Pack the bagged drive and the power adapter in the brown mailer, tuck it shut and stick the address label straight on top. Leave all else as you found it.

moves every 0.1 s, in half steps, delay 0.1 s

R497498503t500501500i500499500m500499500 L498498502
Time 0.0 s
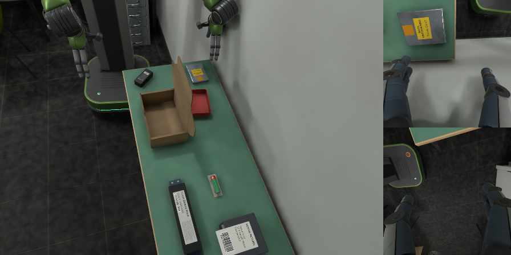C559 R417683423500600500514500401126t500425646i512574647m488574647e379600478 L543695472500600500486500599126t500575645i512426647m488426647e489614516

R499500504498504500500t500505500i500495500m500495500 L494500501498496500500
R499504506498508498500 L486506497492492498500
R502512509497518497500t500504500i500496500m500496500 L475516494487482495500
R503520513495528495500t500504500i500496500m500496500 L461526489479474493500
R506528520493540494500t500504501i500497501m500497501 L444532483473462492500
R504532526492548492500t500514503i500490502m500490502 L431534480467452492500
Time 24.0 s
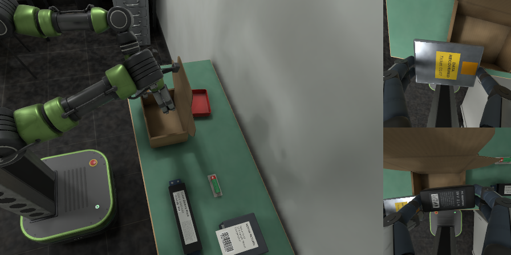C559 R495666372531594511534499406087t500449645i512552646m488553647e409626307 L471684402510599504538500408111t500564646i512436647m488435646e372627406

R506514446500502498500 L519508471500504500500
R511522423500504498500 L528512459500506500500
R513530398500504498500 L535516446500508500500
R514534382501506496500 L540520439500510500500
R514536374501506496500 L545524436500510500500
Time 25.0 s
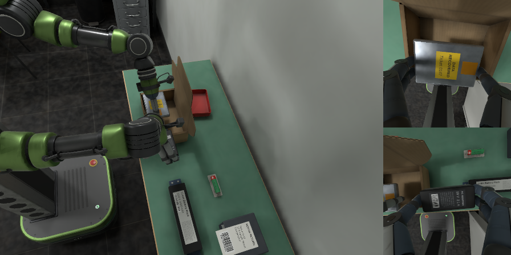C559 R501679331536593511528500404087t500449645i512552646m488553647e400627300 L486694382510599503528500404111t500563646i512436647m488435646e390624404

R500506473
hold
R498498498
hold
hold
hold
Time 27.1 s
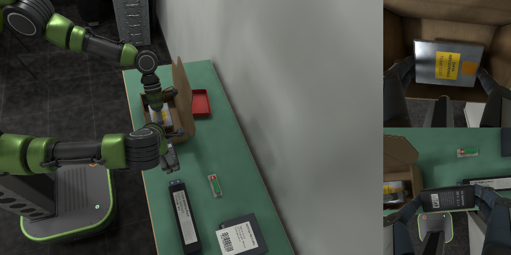C559 R501679328536593510528500404087t500449645i512552646m488553647e400627300 L489711381510599503527500404111t500563646i512436647m488435646e400621403

L498534500
L498524500
L498514500
L498508500
hold
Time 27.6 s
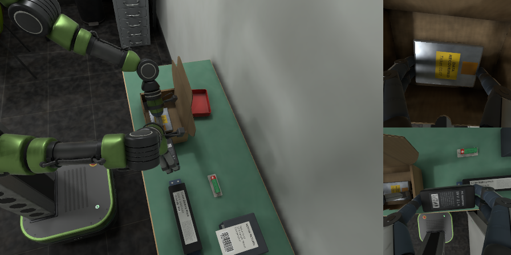C559 R501679328536593510528500404087t500449645i512552646m488553647e400627300 L489717381510599503527500404111t500563646i512436647m488435646e404619402

hold
hold
Lt500489502i500512502m500507502
Lt500496501i500504501m500502501
Lt500501500i500499500m500499500
Lt500502500i500498500m500498500
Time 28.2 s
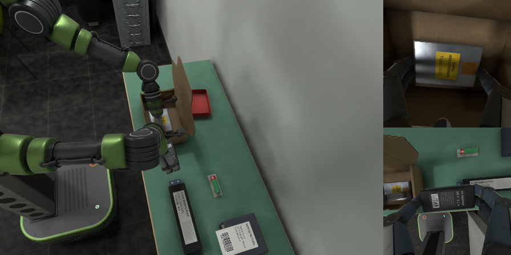C559 R501679328536593510528500404087t500449645i512552646m488553647e400627300 L489718381510599503527500404113t500564645i512434646m488434646e404619402

L498498502t500503500i500497500m500497500
Lt500504500i500496500m500496500
Lt500509500i500494500m500493500
Li500495500
Lm500497501
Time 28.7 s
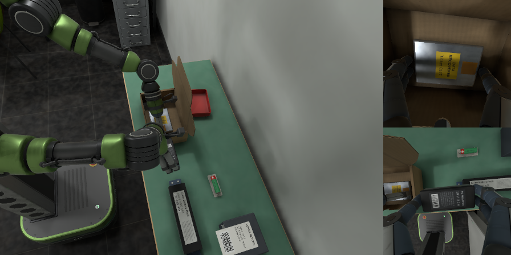C559 R501679328536593510528500404087t500449645i512552646m488553647e400627300 L489718381510599503527500404126t500574645i512427646m488426646e404619402

Lm500500501
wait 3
L498494502
L498486500
L498468500
R498498502 L496448499
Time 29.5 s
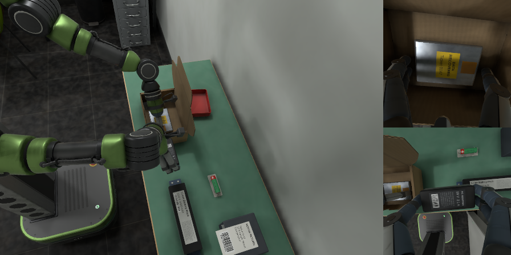C559 R501679328536593510528500404087t500449645i512552646m488553647e400627300 L489716381510599503527500404126t500575645i512426646m488425647e402620403

R496498507 L495422503
R495500515 L492404506500500498500
R489504530 L488398518503500495500
R485508548500500502500 L478404532504500491500
R481512567499500504500 L470420551507500487500
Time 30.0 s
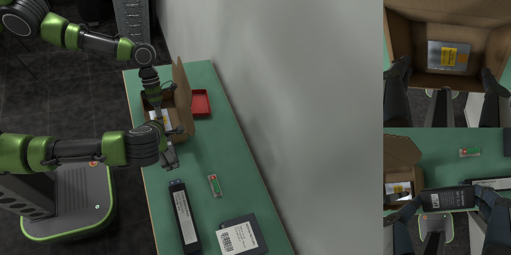C559 R500680332535593510528500404087t500449645i512552646m488553647e399627300 L488697383513599504527501404126t500575645i512426646m488425647e391624404

R477514581499500504500 L465438566507500485500
R476516589499500504500 L463456580505500485500
R473518592499500504500 L466468589503500486500
R474516595499500506500 L467474593503500488500
R474518595499500506500 L470478594503500488500
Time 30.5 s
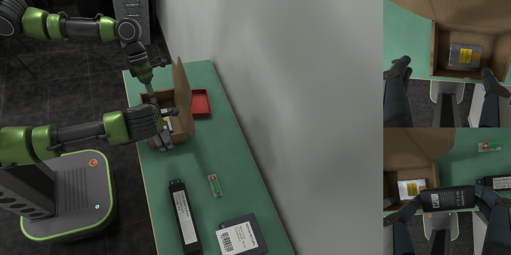C559 R495685351532594509527499404087t500449645i512552646m488553647e401627301 L481687400524597507527501404126t500575645i512426646m488425647e377627406

R475518593499500506500 L470480594503500488500
R473520590 L472480594503500488500
R478520589499500504500 L472478596503500488500
R480524588499500504500 L470480594502500490500
R486528579501500506500 L474482586502500492500
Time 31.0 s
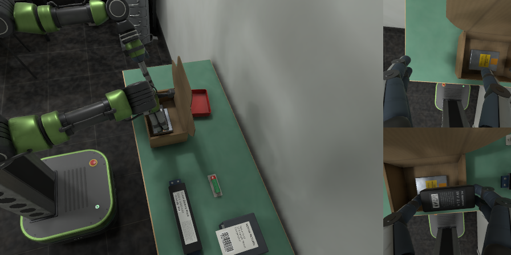C559 R491689371529596507527499404087t500449645i512552646m488553647e406626306 L475682421532594509527500404126t500575645i512426646m488425647e370627407

R491528566501500506500 L479484575504500493500
R498524547 L483488556503500495500
R499518531 L488490536
R499510514 L492494519500500498500
hold
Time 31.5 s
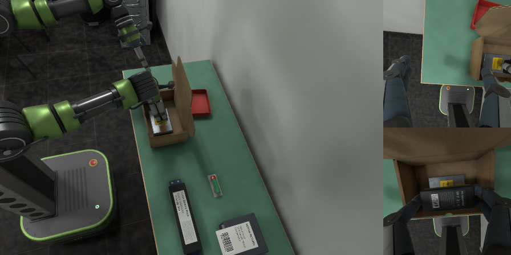C559 R490695382526596507527500404087t500449645i512552646m488553647e411625311 L472680433536593510527500404126t500575645i512426646m488425647e369627407

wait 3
L498498498
hold
R498498498
R499498496
hold
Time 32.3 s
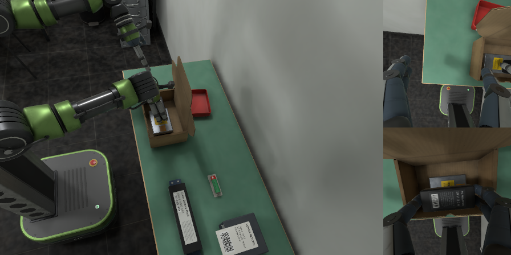C559 R490695382526596507527500404087t500449645i512552646m488553647e411625311 L471680433536593510527500404126t500575645i512426646m488425647e369627407

R498498498
hold
hold
R502502500500500502500 Lt500491500i500509500m500509500
R504508501 Lt500488500i500513500m500513500
R506520501 Lt500489500i500512500m500511500
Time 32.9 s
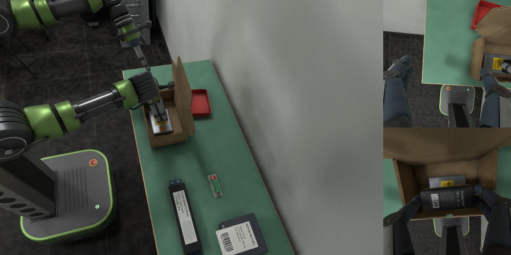C559 R490696381525596507527500404087t500449645i512552646m488553647e411625311 L471680433536593510527500404121t500570646i512432647m488431647e369627407

R506534501 Lt500489500i500511500m500511500
R506548501 Lt500489500i500512500m500511500
R506556501 Lt500489500i500511500m500511500
R502556500500500500500 Lt500499500i500501500m500501500
R500552498 Lt500494500i500505500m500504500
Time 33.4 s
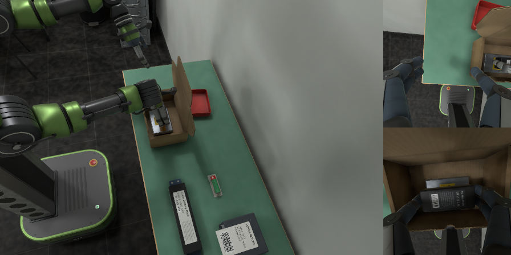C559 R492706382525597507527500404087t500449645i512552646m488553647e416624314 L471680433536593510527500404087t500553646i512449647m488448647e369627407

R498540498 Lt500499500i500501500m500500499
R498528498 Lt500494500i500505500m500505500
R496516499 Lt500498500i500501500m500502500
R498508500 Lt500496500i500503500m500503500
R498504500 Lt500491500i500507500m500507500
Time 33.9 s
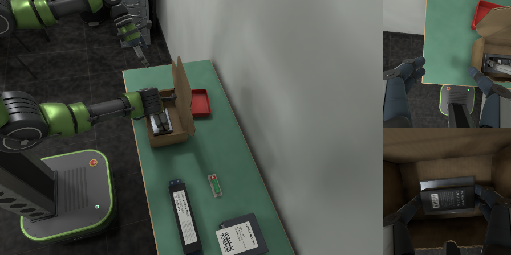C559 R492713382525597507527500404087t500449645i512552646m488553647e419623316 L471680433536593510527500404080t500549646i512452647m488451647e369627407

Lt500501500i500499500m500501500
Li500498500m500499500
hold
hold
Li500499500
hold
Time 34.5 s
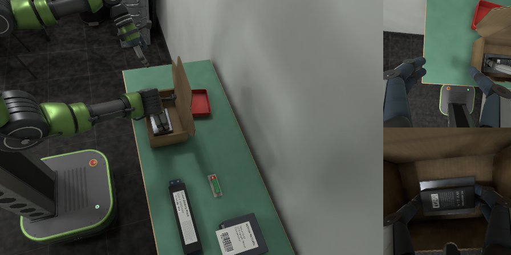C559 R492713382525597507527500404087t500449645i512552646m488553647e419623316 L471680433536593510527500404080t500549646i512452647m488453647e369627407

hold
L498498498
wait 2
Rt500507500i500494500m500495500 L504490493501500494500
Rt500501500i500500501m500500501 L511478486503500488500
Rt500498500i500501500m500501500 L524460477503500476500
Rt500497500i500502500m500502500 L534442467506500466500
R498494498t500496500i500503500m500503500 L545426457506500456500
R498486498t500491500i500507500m500508500 L551414448508500448500
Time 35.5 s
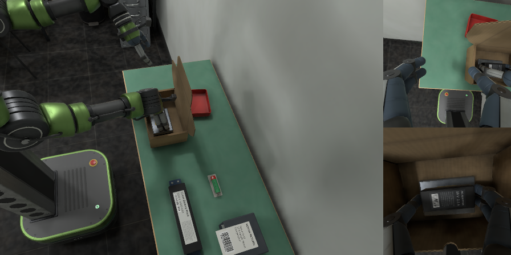C559 R492713382525597507527500404092t500446645i512555647m488555647e419623316 L477672429549586512527498404080t500549646i512452647m488453647e364627405

R498470498t500491500i500507500 L558408445507500444500
R498450498500498500500m500504500 L560408444507500442500
R500430490503494497500 L566414443509500443500
R503414478506488491500 L572424445511498443500
R508410455510478482500 L582440445515498444500
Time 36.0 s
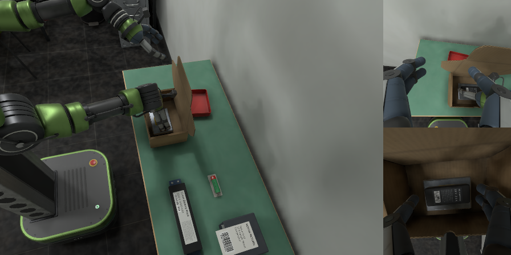C559 R492706382525597508528500404108t500437645i512562647m488562647e416624314 L489655419577562516526494404080t500549646i512452647m488453647e359627404

R516414432514468474500 L588458446519496445500
R523426407517458469500 L587480450521496452500
R531438392520454466500 L579496459520494459500
R538446386523450464500 L560506471517496471500
R544450387523448464500 L539510480513496480500
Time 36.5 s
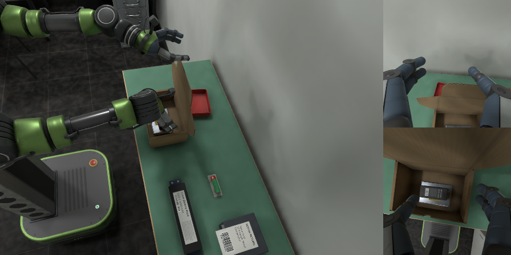C559 R497687365539587528554503416108t500437645i512562647m488562647e405627303 L510645408594524525527497404080t500549646i512452647m488453647e368627406

R556450400521446464500 L519508490
R565454414520444466500
R574454435520440468500
R581456451517440469500
R577458466516444473500
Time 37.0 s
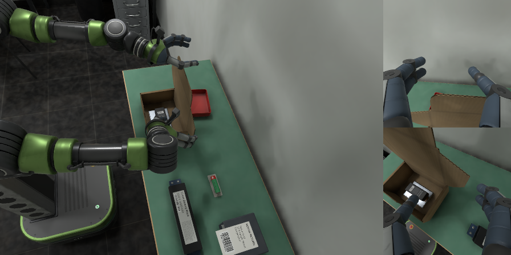C559 R511676346541569559584496446108t500437645i512562647m488562647e420624300 L514647406595517527528500404080t500549646i512452647m488453647e370627406

R567462476514450476500
R549470484510460484500
R531478491505472489500
R513488495501486494500
hold
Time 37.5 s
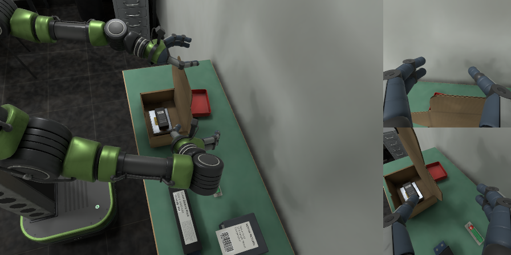C559 R523670342528558576596487474108t500437645i512562647m488562647e440616298 L514647406595517527528500404080t500549646i512452647m488453647e370627406

R498496500
R500496500500500500500
R500498500
hold
hold
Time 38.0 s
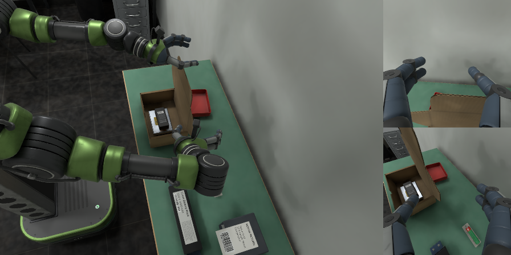C559 R523669342528558577596487476108t500437645i512562647m488562647e440616298 L514647406595517527528500404080t500549646i512452647m488453647e370627406

hold
hold
R495498503 L496498501
R495498503 L496498501
hold
hold
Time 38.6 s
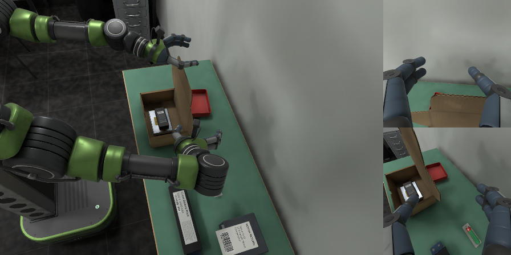C559 R523669342528558577596487475108t500437645i512562647m488562647e440616298 L514647406595517527528500404080t500549646i512452647m488453647e370627406

hold
Rt500509501i500492500m500493500 L496502501
Rt500513501i500488500m500489500 L494504501
Rt500512500i500488500m500489500 L490508500
Rt500511500i500488500m500489500 L486512499
Rt500511500i500488500m500489500 L482514496
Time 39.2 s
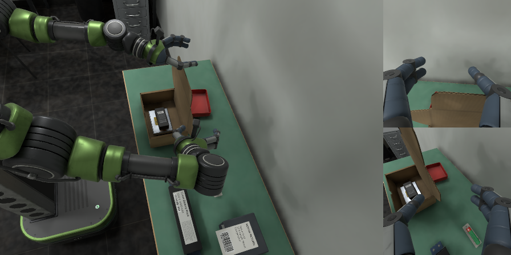C559 R523669342528558577596487475082t500450646i512549647m488550647e440616298 L513648406595517527528500404080t500549646i512452647m488453647e369627406

Rt500511500i500488500m500489500 L479516495
Rt500511500i500488500m500489500 L477512495
Rt500512500i500488500m500488500 L475510494
Rt500512500i500488500m500488500 L473506494
Rt500506500i500495500m500494500 L471506493
